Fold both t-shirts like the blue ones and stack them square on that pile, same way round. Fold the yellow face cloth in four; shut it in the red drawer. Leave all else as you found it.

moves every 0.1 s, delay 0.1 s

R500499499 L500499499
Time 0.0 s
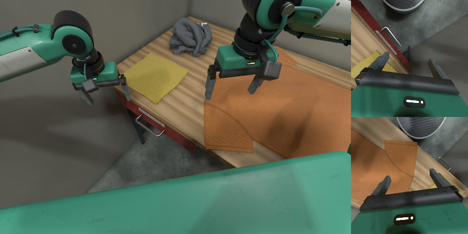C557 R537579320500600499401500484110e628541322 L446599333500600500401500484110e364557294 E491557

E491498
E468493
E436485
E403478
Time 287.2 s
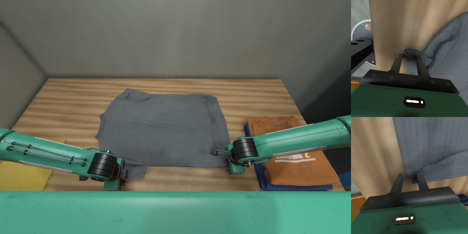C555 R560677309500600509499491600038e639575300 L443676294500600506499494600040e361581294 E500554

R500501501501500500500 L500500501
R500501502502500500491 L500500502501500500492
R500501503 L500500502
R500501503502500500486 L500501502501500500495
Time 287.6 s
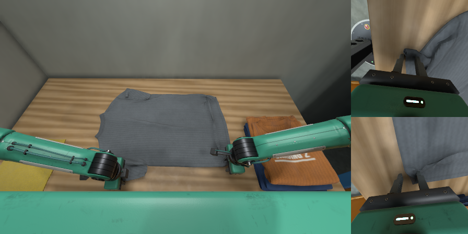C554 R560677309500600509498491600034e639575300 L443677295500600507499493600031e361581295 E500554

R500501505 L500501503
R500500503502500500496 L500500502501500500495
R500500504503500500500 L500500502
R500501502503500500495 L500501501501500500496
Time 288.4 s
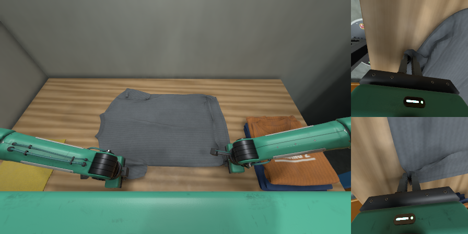C554 R560677311500599516498484599012e640576300 L443677298500599512499488599012e361581295 E500554

R499500502505500500500 L500500502504500500500
R500500501505500500495 L500501501503500500495
R500501501
hold
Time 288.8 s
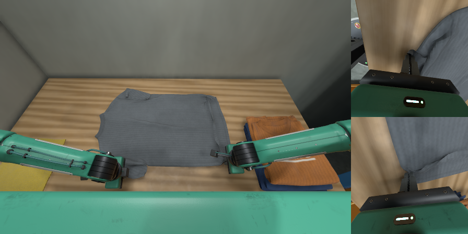C554 R560677312500598522498478598003e640577298 L444677298500599516499484599003e361582294 E500554

hold
L499501500
hold
hold
L500501500500500500500
R500501500
hold
hold
L499502500
hold
L499501500
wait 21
L500502500
hold
L499501500
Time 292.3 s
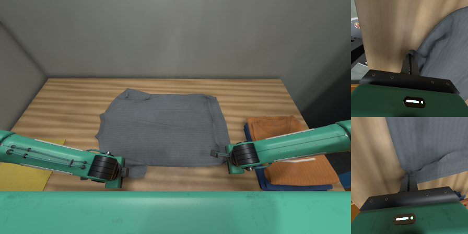C554 R560677312500598522498478598003e640577298 L443677299500599516499484599003e361582294 E500554

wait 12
L500502500
hold
hold
hold
R500500500 L499499500
R500499500499500500500 L499496500499500500500
R500497501497500500500 L500491500497500500500
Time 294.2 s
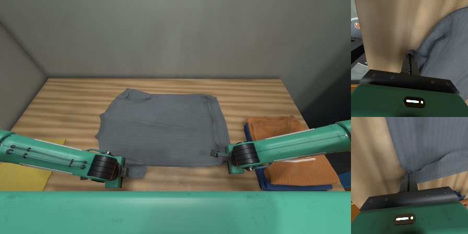C554 R560677312500598521498479598003e640577298 L443676299500599515499485599003e360581294 E500554

R500495500496500500500 L500485501496500500500
R500492501495500500500 L500480503496500500500
R500490501494500500500 L500475506495500500500
R500489504493500500500 L499471510493500500500
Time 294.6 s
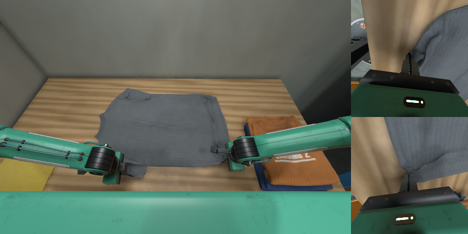C554 R560674313500599514498486599003e640573299 L443668300500600509499491600003e359575294 E500554

R500489505492500500500 L499470515492500500500
R500489507491500500500 L500471520492500500500
R501489509491500500500 L500473523492500501500e504478510
R500490511492500500500 L500476526492500501500e507480512
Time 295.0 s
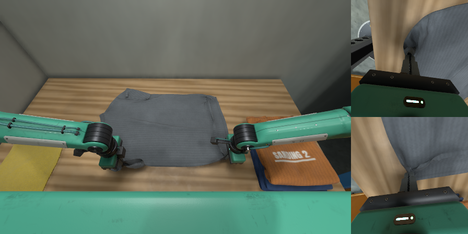C554 R560670316500600503498497600003e640569301 L443656307501600498499502600003e358568295 E500554

R500491512492500500500 L500479529492500500500e507483511
R501492512491500500500 L500482531492500500500
R500493513491500500500 L500484533493500500500
R500494514492501500500e490494511 L500488536493500500500
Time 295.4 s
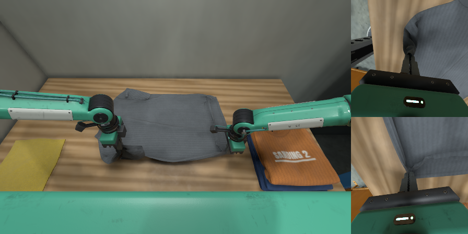C555 R560666323500599488498512599003e637565305 L443646323500599484499516599003e362559301 E500554

R500495514492500500500 L500492537492500500500
R500496514492500500500 L500497536492500500500
R500498515492500500500 L500501535493500500500
R500500514491500500500 L500505534493500500500e521504520
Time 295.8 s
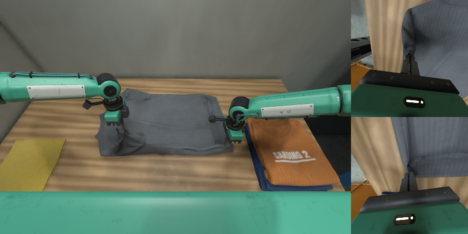C555 R560664329500597476499524597003e633564309 L443645339501596472499528596003e369559308 E500554

R500501513491500500500 L500508534493500501500
R501502512492500500500 L500512532493500501500
R500503512492500500500 L500516530493500500500
R500505510492500499500 L500520527493500500500
